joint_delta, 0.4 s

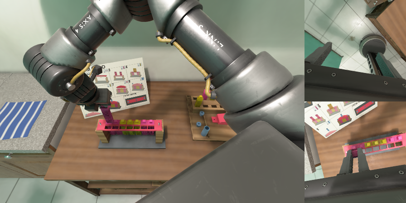R joints 115 -7 -119 103 -72 1 47, 524 -48 316, 36 -22 -91, -51 -86 0, 13. L joints -23 128 23 114 -69 28 135, 420 474 427, 0 0 -100, 0 -100 0, 110. Torso joints 867. Base. Head -30 50. Camera 117 -38 758, 56 -32 -77, -50 -87 0

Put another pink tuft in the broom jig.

R468468490465504484504487 L501500500501500500501500 B500500500
